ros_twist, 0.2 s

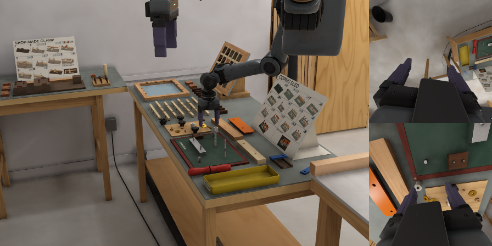R 427 -471 63, 0 1 -100, 85 53 0, 74. L 371 466 632, 0 0 -100, 0 -100 0, 94. Base. Camera 62 1597 883, 21 -91 -36, -98 -22 -2

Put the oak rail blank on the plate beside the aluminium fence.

right_twist: {linear: {x: -0.036, y: -0.233, z: -0.018}, angular: {x: 0.01, y: 0.00, z: 0.04}}
right_gripper: {position: 0.074}
left_twist: {linear: {x: 0.000, y: 0.000, z: 0.000}, angular: {x: 0.00, y: 0.00, z: 0.00}}
left_gripper: {position: 0.094}
cmd_vel: {linear: {x: 0.000, y: 0.000}, angular: {z: 0.00}}
